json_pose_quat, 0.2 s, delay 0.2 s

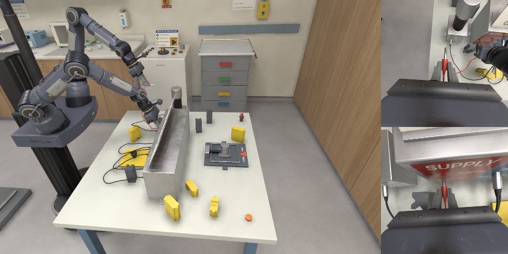R 634 -69 874, 45 -2 -89, -3 -100 0, 13. L 530 122 1057, 45 -2 -89, -4 -100 0, 13. Base. Camera 894 -1081 1574, -8 82 -57, 100 7 -4
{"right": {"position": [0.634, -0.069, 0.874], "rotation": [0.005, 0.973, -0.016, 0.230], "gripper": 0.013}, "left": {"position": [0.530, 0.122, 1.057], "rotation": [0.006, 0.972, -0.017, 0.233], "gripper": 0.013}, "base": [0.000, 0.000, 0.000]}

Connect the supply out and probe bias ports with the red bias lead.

{"right": {"position": [0.652, -0.070, 0.873], "rotation": [0.005, 0.973, -0.016, 0.232], "gripper": 0.000}, "left": {"gripper": 0.000}}
